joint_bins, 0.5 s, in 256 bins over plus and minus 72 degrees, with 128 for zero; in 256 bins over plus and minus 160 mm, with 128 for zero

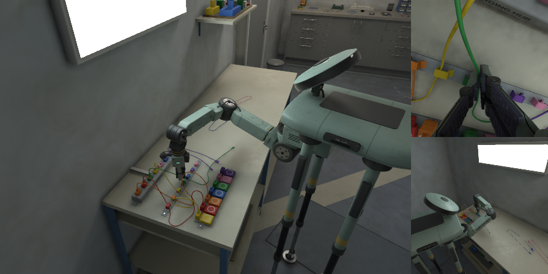R joints 0 106 -84 94 -73 95 59, 569 393 900, 0 -1 -100, 60 -80 0, 2. Torso joints 585. Base. Camera -147 1064 1810, 52 -63 -57, -77 -64 -1

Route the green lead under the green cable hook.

130 130 128 128 129 127 141 1 128 128 128 128
